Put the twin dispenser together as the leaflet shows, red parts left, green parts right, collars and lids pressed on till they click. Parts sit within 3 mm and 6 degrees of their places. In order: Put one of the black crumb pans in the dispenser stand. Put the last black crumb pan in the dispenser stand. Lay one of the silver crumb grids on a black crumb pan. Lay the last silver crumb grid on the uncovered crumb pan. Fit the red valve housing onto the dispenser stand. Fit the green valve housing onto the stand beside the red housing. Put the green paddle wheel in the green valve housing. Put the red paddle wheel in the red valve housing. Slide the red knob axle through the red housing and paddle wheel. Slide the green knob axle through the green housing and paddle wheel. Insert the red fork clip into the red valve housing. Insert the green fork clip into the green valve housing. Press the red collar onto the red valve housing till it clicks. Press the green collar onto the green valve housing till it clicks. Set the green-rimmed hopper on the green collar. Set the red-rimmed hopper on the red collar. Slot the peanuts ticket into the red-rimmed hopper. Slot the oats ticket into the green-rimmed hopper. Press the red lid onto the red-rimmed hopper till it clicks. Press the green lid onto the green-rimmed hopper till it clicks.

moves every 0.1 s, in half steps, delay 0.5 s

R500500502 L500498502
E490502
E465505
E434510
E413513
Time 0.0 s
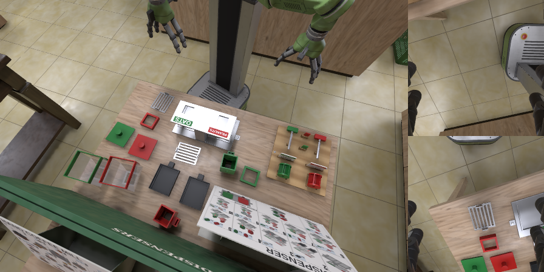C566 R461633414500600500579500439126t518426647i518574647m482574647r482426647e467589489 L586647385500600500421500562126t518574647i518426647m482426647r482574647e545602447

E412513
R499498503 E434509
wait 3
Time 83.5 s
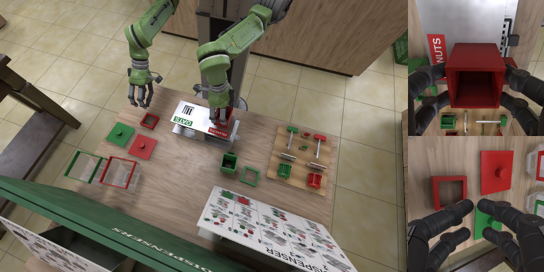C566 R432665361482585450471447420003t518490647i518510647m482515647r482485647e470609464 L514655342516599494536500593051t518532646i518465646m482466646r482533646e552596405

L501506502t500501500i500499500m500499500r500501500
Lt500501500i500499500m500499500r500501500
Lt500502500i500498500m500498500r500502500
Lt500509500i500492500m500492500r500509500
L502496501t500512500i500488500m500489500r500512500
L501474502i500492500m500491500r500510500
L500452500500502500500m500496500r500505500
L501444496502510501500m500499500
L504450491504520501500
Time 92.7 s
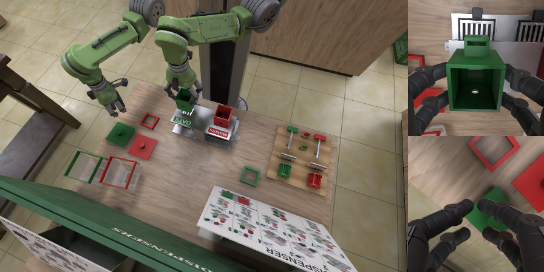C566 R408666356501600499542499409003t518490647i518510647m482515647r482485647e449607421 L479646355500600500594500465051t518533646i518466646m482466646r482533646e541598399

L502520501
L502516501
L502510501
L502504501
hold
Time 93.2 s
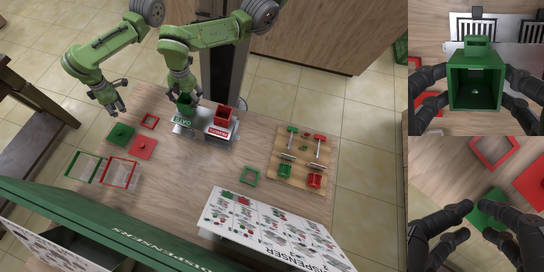C566 R408666356501600499542499409003t518490647i518510647m482515647r482485647e449607421 L479652355500600500594500465051t518533646i518466646m482466646r482533646e542600399

hold
L501502502t500482495i500528492m500528492r500474492
L501504502t500501500i500501500m500501500r500499500
Li500499500m500499500r500501500
Lt500501500i500498500m500498500r500501500
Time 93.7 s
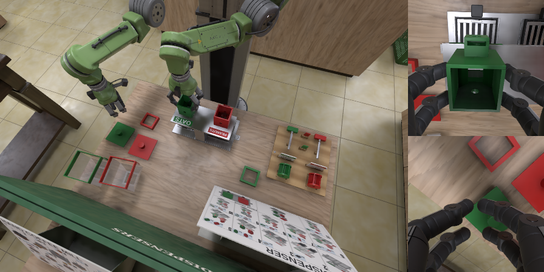C566 R408666356501600499542499409003t518490647i518510647m482515647r482485647e449607421 L479655355500600500594500465051t518533646i518466646m482466646r482533646e542602399

L502504501t500501500i500498500m500498500r500501500
Lt500502500i500498500m500498500r500501500
Lt500508500i500492500m500492500r500509500
L502496501m500493500
L502476501i500495500r500507500
L502454501m500498500
L508448498502494501500
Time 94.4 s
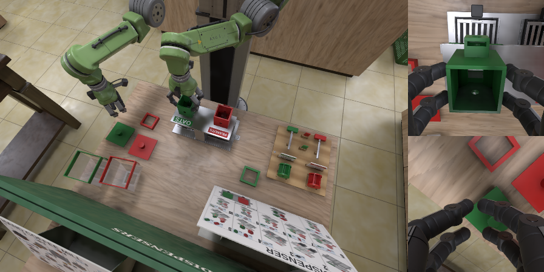C566 R408666356501600499542499409003t518490647i518510647m482515647r482485647e449607421 L479656355500600500594500465057t518536646i518463646m482463646r482536646e542602399

L518458489504488501500
L540464473507480502500
L563470456509474502500
L578474444509470502500
L583480440509470502500
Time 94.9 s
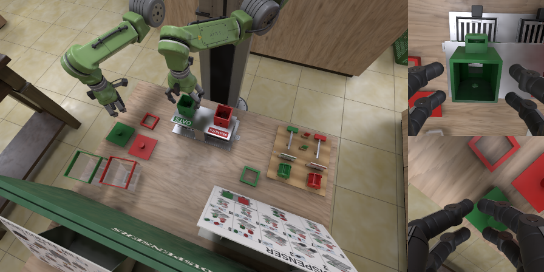C566 R408666356501600499542499409003t518490647i518510647m482515647r482485647e449607421 L480649355499600500594501466071t518544646i518457646m482456646r482544646e542599399

L583486440508470500500
L583492440506470498500e507494480
L585498440504470499500e506500478
L585502438502468499500e508500475
L583510438499468498500e507502473
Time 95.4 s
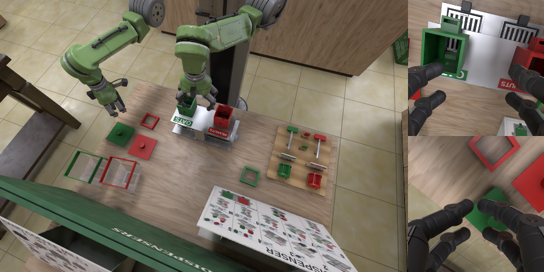C566 R408666356501600499542499409003t518490647i518510647m482515647r482485647e449607421 L493642345497600506599504486071t518544646i518457646m482456646r482544646e545595398

Re499500498 L581518441497466497500e507512473
L579530446495464497500
L575536447493462498500
L572542452491462496500
R501498502 L571546454490462494500
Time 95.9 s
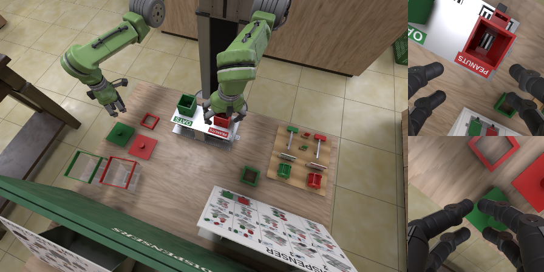C566 R408666356501600499542499409003t518490647i518510647m482515647r482485647e449608421 L516642327493599510599505516071t518544646i518457646m482456646r482544646e548594392

L574546458490460494500
L576544461493458496500
L579540462495458495500
L579536464497458495500
L579536464497458495500
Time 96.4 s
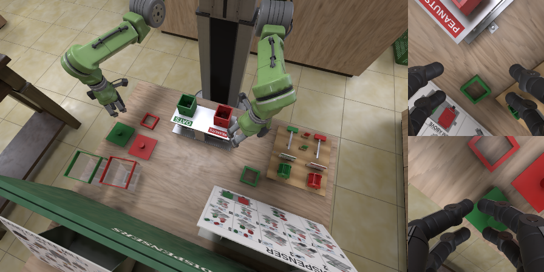C566 R408666356501600499542499409003t518490647i518510647m482515647r482485647e449608421 L533650315493600504590504544071t518544646i518457646m482456646r482544646e550598388

L580538466499456496500
L577542469501456496500
L569548473500458494500
L549548481498468494500
L528542488499478496500
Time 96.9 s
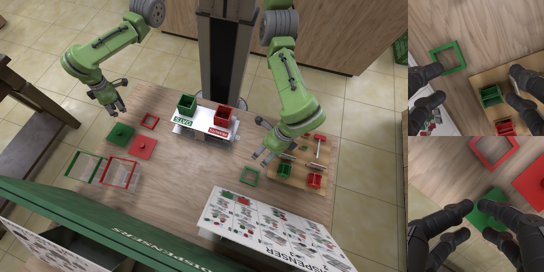C566 R408665356501600499542499409003t518490647i518510647m482515647r482485647e449608421 L555662303496600499565503576071t518544646i518457646m482456646r482544646e555601381

L510524497
L500508500
L499500502498500499500
hold
L499502502
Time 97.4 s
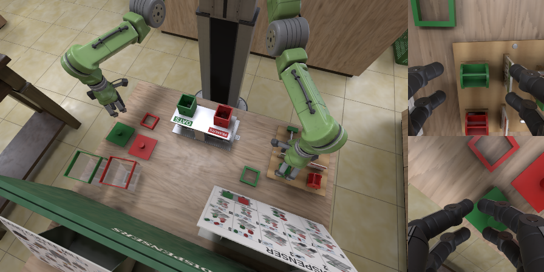C566 R408665356501600499542499409003t518490647i518510647m482515647r482485647e449608421 L570672297499600500539501592071t518544646i518457646m482456646r482544646e559602374

L498514499
L498530499500498500500
L498540501
L500538500
L501528502
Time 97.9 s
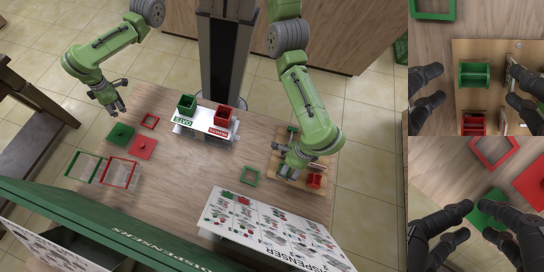C566 R408665356501600499542499409003t518490647i518510647m482515647r482485647e449608421 L571675297500600499536501593071t518544646i518457646m482456646r482544646e559602373

L500516500
L499508502
hold
hold
hold
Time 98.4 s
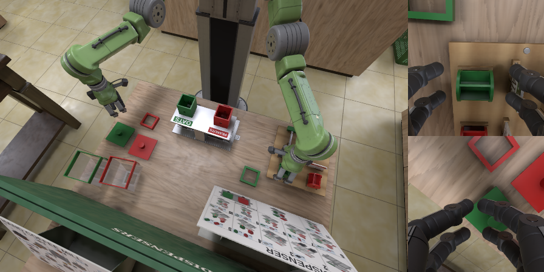C566 R408665356501600500542499409003t518490647i518510647m482515647r482485647e449608421 L571684296499600500536500593071t518544646i518457646m482456646r482544646e559604371

hold
hold
L499498502
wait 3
Lt500500501m500515501r500486501
Lm500515501
Lm500515500r500486500
Lr500491500
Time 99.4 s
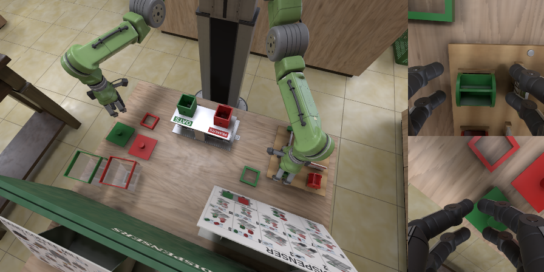C566 R408665356501600499542499409003t518490647i518510647m482515647r482485647e449608421 L570685296500600499536501593071t518544646i518457646m482456646r482544646e559604371

hold
Lm500507499r500491500
Lm500510498r500487499
Lm500513497r500484497
Lm500516496r500482496
Lm500518495r500483495
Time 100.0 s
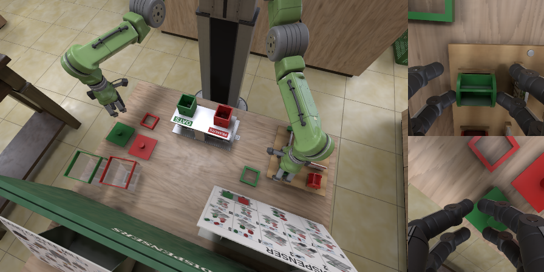C566 R408665356501600499542499409003t518490647i518510647m482515647r482485647e449608421 L570685296500600499536501593072t518544647i518457646m482470647r482530647e559604371

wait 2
L501490502
L501480504
L501468502
L499462502
L498458501
L499464502
L501478502
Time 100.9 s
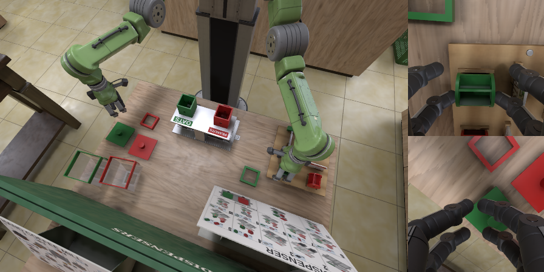C566 R408665356501600500542499409003t518490647i518510647m482515647r482485647e449608421 L570684296500600500536501593072t518544647i518457646m482470647r482528648e559604371

hold
L501498502
hold
L497496503
L478486512500502500500
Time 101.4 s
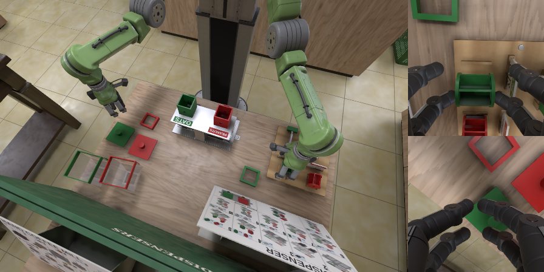C566 R408665356501600499542499409003t518490647i518510647m482515647r482485647e449608421 L570675296500600499536501593072t518544647i518457646m482470647r482528648e559602373

L456472522498504501500
L433458535499504502500
L418448541499504502500e476502544
L410442543499506502500
L412442542499506502500
L414440542501506502500
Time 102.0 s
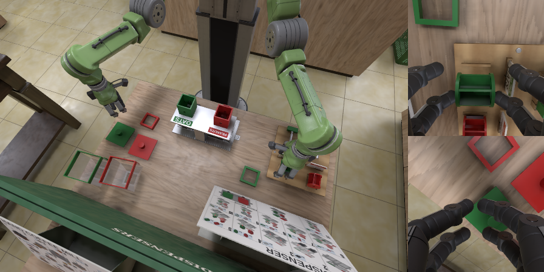C566 R408665355500600500542499409003t518490647i518510647m482515647r482485647e449608421 L567673298500600499536501593072t518544647i518457646m482470647r482528648e558602374

L413438540502506499500
L415434539
L417432539504502499500
L418432541504502499500
L417434545503502497500
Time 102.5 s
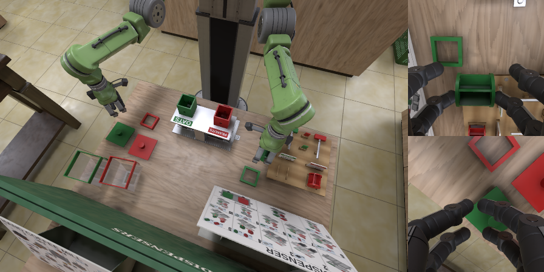C566 R408665356501600500542499409003t518490647i518510647m482515647r482485647e449608421 L546659308498600497540504591072t518544647i518457646m482471647r482528648e553601386

L416442551503500497500e483468507
L414450556e483474507
L413458561502498499500e481482507
L412470565504498499500e481488507
L411480569502496499500e481496505
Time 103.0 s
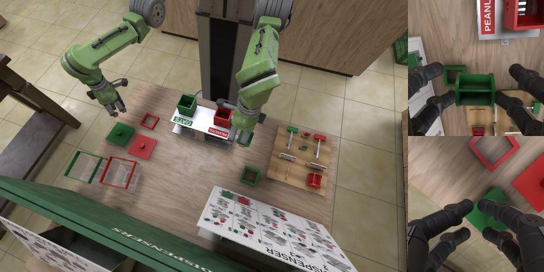C566 R408666356501600500542499409003t518490647i518510647m482515647r482485647e449608421 L523641319501600498543502590072t518544647i518457646m482471647r482528648e548593391

L411486571502496501500e481496507
L412496573502494501500
L414502575502494501500
L418516574501494502500
L426526570501494504500
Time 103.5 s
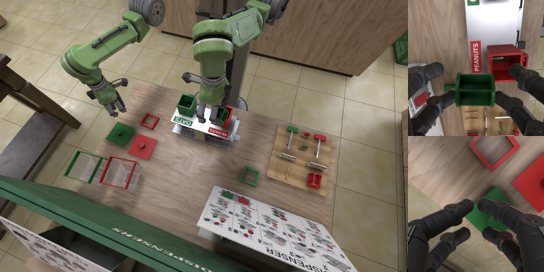C566 R408665356501600500542499409003t518490647i518510647m482515647r482485647e449607421 L503632332503600499542500591072t518544647i518457646m482471647r482528648e545589394

L446536552
L467536532501496504500
L487526514
L497510505
hold
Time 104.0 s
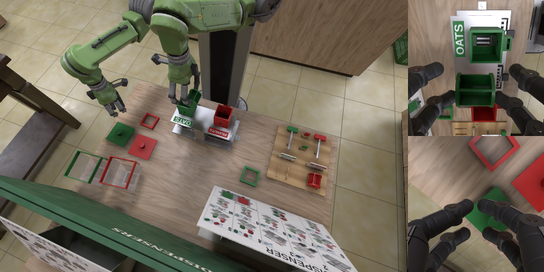C566 R408666356501600499542499409003t518490647i518510647m482515647r482485647e449607421 L479634352503600499537500593072t518544647i518457646m482471647r482528648e539588397

hold
hold
hold
hold
L502500501
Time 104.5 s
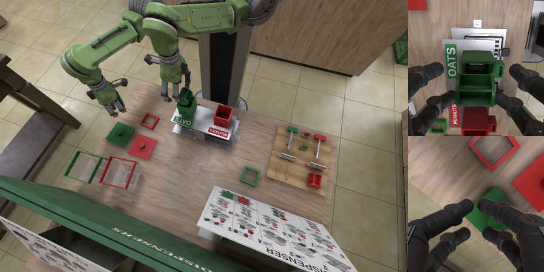C566 R408666356501600499542499409003t518490647i518510647m482515647r482485647e449607421 L475639356501600499535500594072t518544647i518457646m482471647r482528648e538590397

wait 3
L503502505498502499500
L504504507497502497500
L502508506499502496500
L501508502
L502512501
L502516501
L502522501
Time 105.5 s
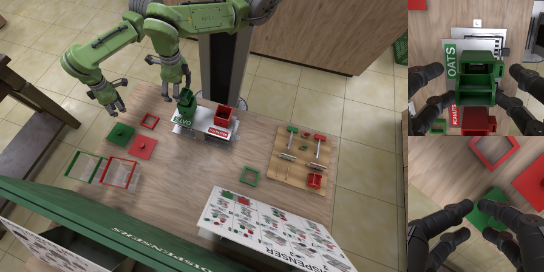C566 R408666356501600499542499409003t518490647i518510647m482515647r482485647e449607421 L475640356502600499536501593072t518544647i518457646m482471647r482528648e538590398

L502524501
L502526501
L502526501
L502522501
L502516501
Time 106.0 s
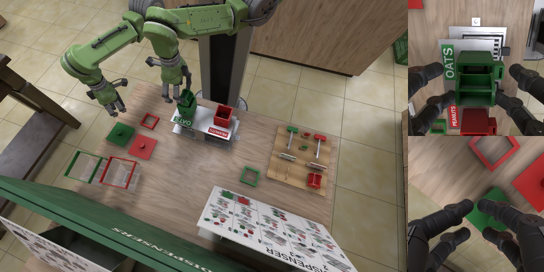C566 R408666356501600499542499409003t518490647i518510647m482515647r482485647e449607421 L475642357503600499536500593072t518544647i518457646m482471647r482528648e538591398

hold
hold
Lm500505499r500496498
Lm500508499r500494497
Lt500496500i500504501m500493500r500507499
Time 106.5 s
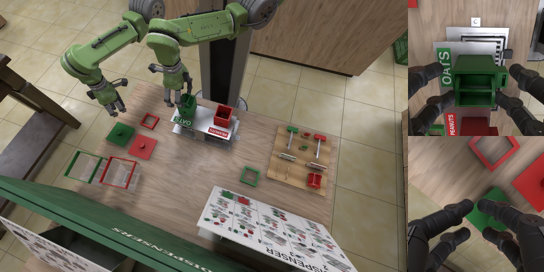C566 R408666356501600499542499409003t518490647i518510647m482515647r482485647e449607421 L475649357503600499537500593072t518544647i518457646m482471647r482528648e538594398

Lm500485500r500514500
Lm500484500r500518501
Li500502500m500488499r500512500
Lm500499500r500501500
Lm500503500r500495500
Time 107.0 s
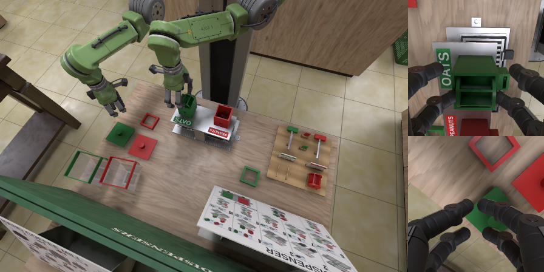C566 R408666356501600499542499409003t518490647i518510647m482515647r482485647e449607421 L475650357503600498536500593071t518544647i518457646m482471647r482530647e539594398

Lm500505500r500494500
hold
hold
hold
L504478499
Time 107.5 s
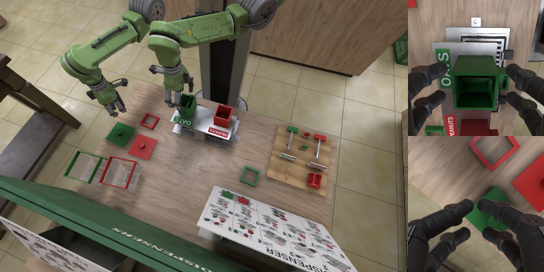C566 R408666356501600499542499409003t518490647i518510647m482515647r482485647e449607421 L475650357503600499536500593064t518540647i518461647m482456647r482544647e539595398

L509460495
L535458476502502501500
L565472456505502503500
L585484440505502503500
L594492433504502501500
L598496432504502501500
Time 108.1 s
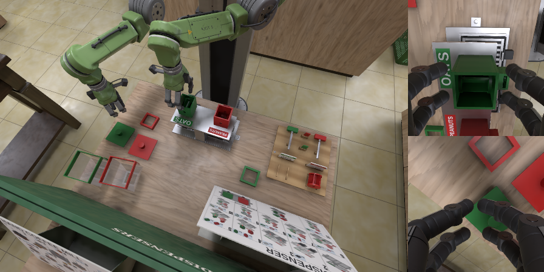C566 R408666356501600499542499409003t518490647i518510647m482515647r482485647e449607421 L475649357503600499537500593063t518540647i518461647m482460647r482540647e539594398

L600500432504502501500e516508490
L598502432502504499500e512512484
Re499504498 L598506432502504499500e509514479
L598508434
L601512436500500500500
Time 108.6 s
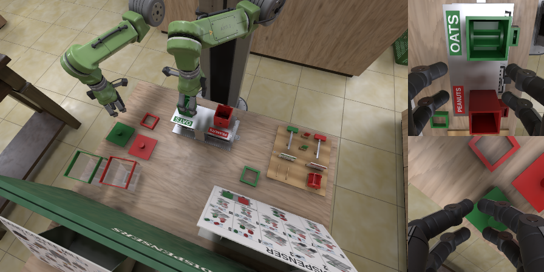C566 R408665356501600499542499409003t518490647i518510647m482515647r482485647e449607421 L491642345501600502538498592063t518540647i518461647m482460647r482540647e544592398

L601516438500502500500
L602518440
L601522444
L601526446496500499500
L602530448
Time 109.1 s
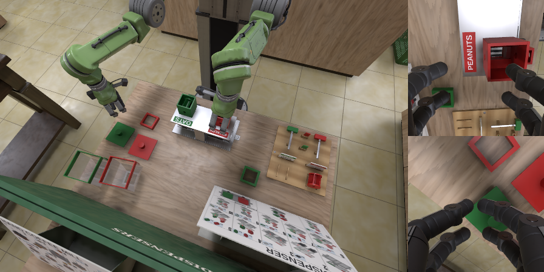C566 R408665356501600499542499409003t518490647i518510647m482515647r482485647e449607421 L515643328499600505540496591063t518540647i518461647m482460647r482540647e548594393

L603532452496498499500
L604534454
L604534454495498497500
L604532454493498498500
L604530456493496498500
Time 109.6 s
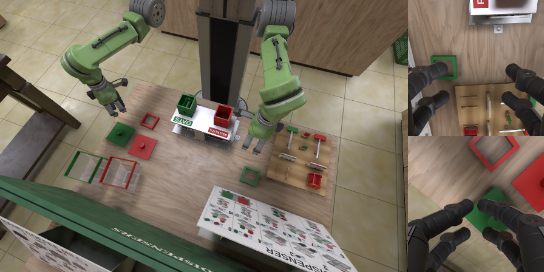C566 R408665356501600499542499409003t518490647i518510647m482515647r482485647e449607421 L541648312498600506541496591063t518540647i518461647m482460647r482540647e551597385

L604530456
L604534456495496497500
L601542459
L590548464495496497500
L563550473
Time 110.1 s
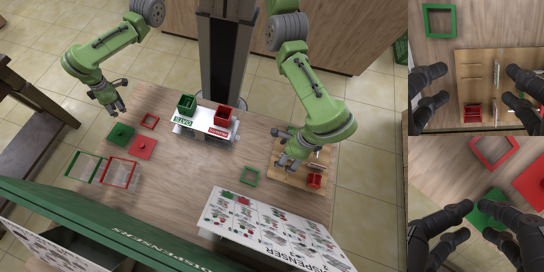C566 R408665356501600499542499409003t518490647i518510647m482515647r482485647e449607421 L567657300498600503540498592063t518540647i518461647m482460647r482540647e558599374

L537546484
L513530494497500497500
hold
hold
hold
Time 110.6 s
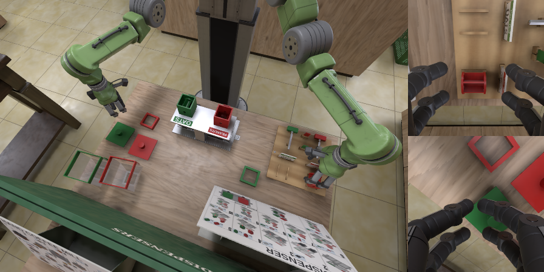C566 R408665356501600499542499409003t518490647i518510647m482515647r482485647e449607421 L595669288498600501536500593063t518540647i518461647m482460647r482540647e572596359

hold
hold
L498498501
hold
hold
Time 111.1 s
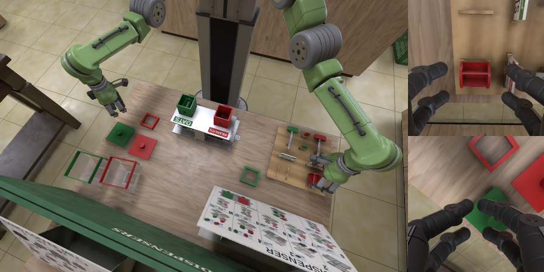C566 R408665356500600499542499409003t518490647i518510647m482515647r482485647e449607421 L598674286499600500536500593063t518540647i518461647m482460647r482540647e572596357

hold
L497514503
L497532503500498500500
L497542503
L500538500
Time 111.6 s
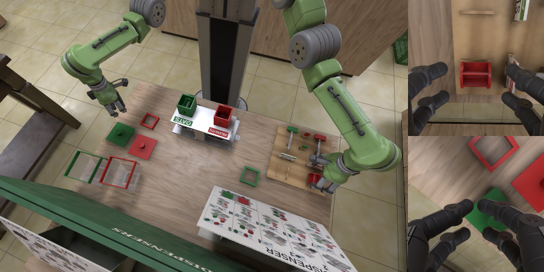C566 R408665356500600500542499409003t518490647i518510647m482515647r482485647e449607421 L598674286499600500536500593063t518540647i518461647m482460647r482540647e572596358

L499530502
L501518502
hold
hold
L499498502
hold
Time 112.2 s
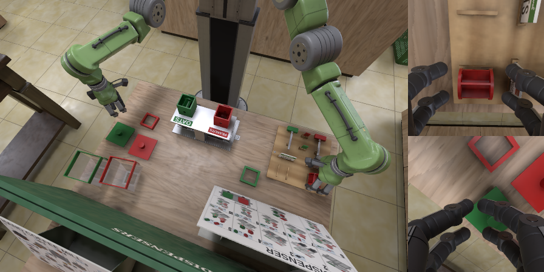C566 R408665356500600499542499409003t518490647i518510647m482515647r482485647e449607421 L597682286499600500535500594063t518540647i518461647m482460647r482540647e573597356

Lm500509500r500492500
Lm500513500r500487500
Lm500512500
hold
Lm500506500r500494499
Lm500509499r500490498
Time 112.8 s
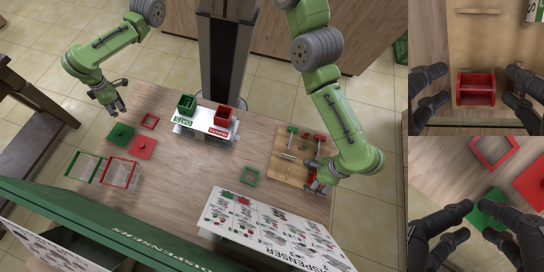C566 R408665356500600499542499409003t518490647i518510647m482515647r482485647e449607421 L598685286499600500535500594063t518540647i518461647m482460647r482540647e573597355

Lm500512498r500487496
Lm500515497r500485496
Lm500518496r500483496
Lm500519495r500482495
hold
hold
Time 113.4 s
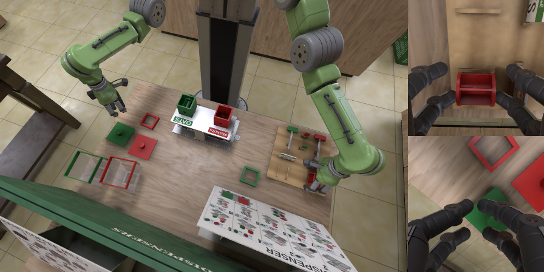C566 R408665356500600500542499409003t518490647i518510647m482515647r482485647e449607421 L598685286499600500535500594063t518540647i518461647m482471647r482529647e573597355

hold
hold
L499496504
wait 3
L499490502
L499480502
L499468502
L499462504
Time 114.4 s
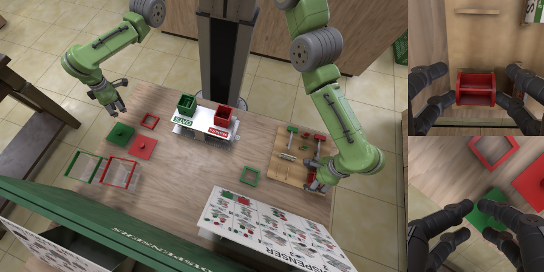C566 R408665356500600500542499409003t518490647i518510647m482515647r482485647e449607421 L598684286499600500535500594063t518540647i518461647m482471647r482529647e573597355

L499458502
L499464502
L499478502
hold
hold
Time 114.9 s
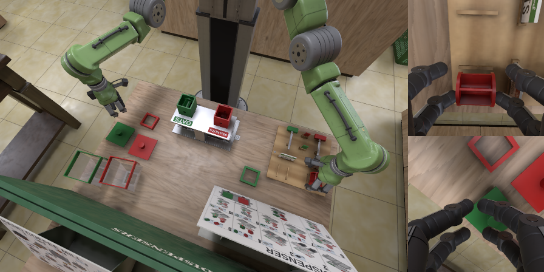C566 R408665356500600500542499409003t518490647i518510647m482515647r482485647e449607421 L598679286499600500535501594063t518540647i518461647m482471647r482529647e572597357

hold
Re499498498 L477490506e488512507
L451482509
L425476512
L410472512
L402470512
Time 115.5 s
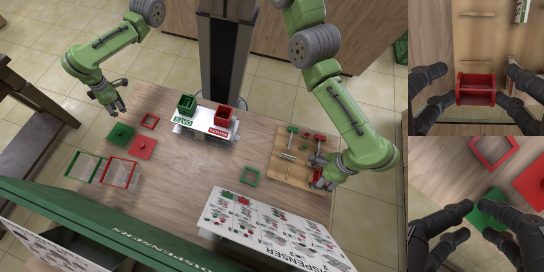C566 R408665356500600500542499409003t518490647i518510647m482515647r482485647e449607421 L597675286499600500535500594063t518540647i518461647m482471647r482529647e572596358

L400470512500500500500
L400470512
L400470512
L400470512
L400472512
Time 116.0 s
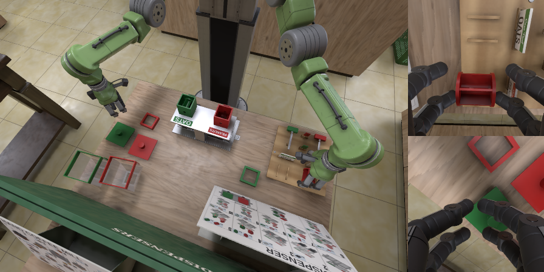C566 R408665356500600500542499409003t518490647i518510647m482515647r482485647e449607421 L584670288499600500535501594063t518540647i518461647m482471647r482529647e565599363

L402472512
L408472512
L425476512
L446482508
L472492505
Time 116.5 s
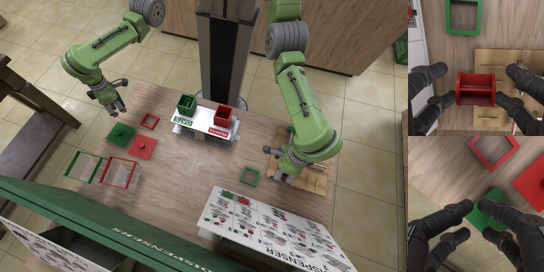C566 R408665356500600500542499409003t518490647i518510647m482515647r482485647e449607421 L558663291500600499535501594063t518540647i518461647m482471647r482529647e555600368

hold
hold
hold
L501498502
B499500500
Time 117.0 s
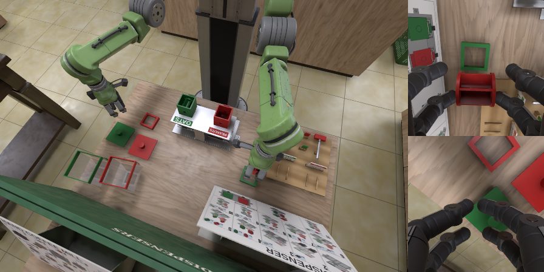C566 R408666356501600500542499409003t518490647i518510647m482515647r482485647e449607421 L537657293500600499535501594063t518540647i518461647m482471647r482529647e549597370

B493502500
B481507500
B468512500
B456516500
B446518501
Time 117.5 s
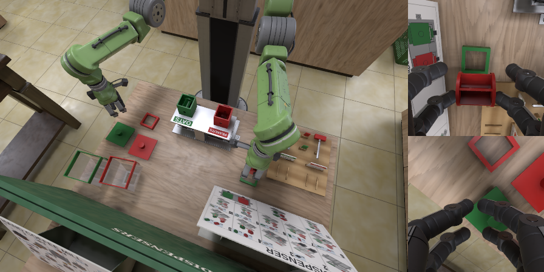C566 R408665356501600499542499409003t518490647i518510647m482515647r482485647e449607421 L536657293499600500535500594063t518540647i518461647m482471647r482529647e548597370

L508496508498500501500 B440520501
B438521500
B440521500
B444520500
B453517501
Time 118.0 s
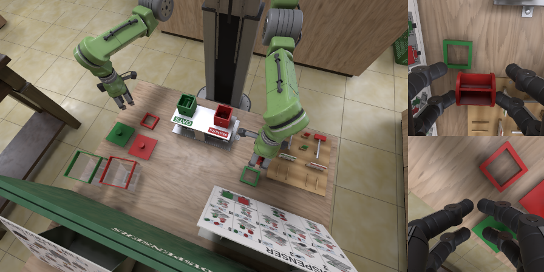C566 R417666367501600500542499409003t518490647i518510647m482515647r482485647e457607431 L545657304500600500535500594063t518540647i518461647m482471647r482529647e556597380

L497500497 B463513500
B476508500
hold
hold
hold
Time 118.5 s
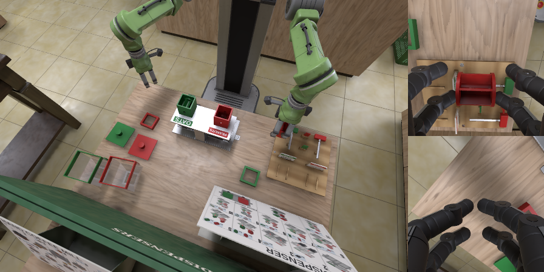C566 R438665392500600499542499409003t518490647i518510647m482515647r482485647e477607456 L567657330500600499535501594063t518540647i518461647m482471647r482529647e576597404

hold
hold
hold
hold
hold
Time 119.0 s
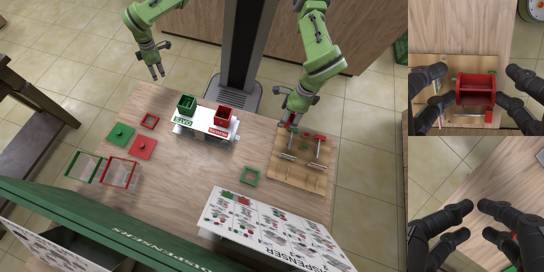C566 R443666399501600499542499409003t518490647i518510647m482515647r482485647e484607464 L572657336500600499535501594063t518540647i518461647m482471647r482529647e584597413

hold
hold
hold
L476486504
L451470509500502500500
